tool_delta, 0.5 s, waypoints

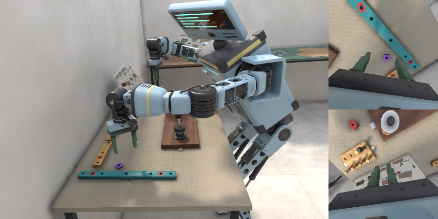R -76 406 1506, 0 100 -1, -32 -1 -95, 20. L -193 506 850, 0 100 0, -89 0 -45, 70. Base. Camera 617, -3 38 92, 100 7 0

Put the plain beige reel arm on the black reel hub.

L500500500 B500510475
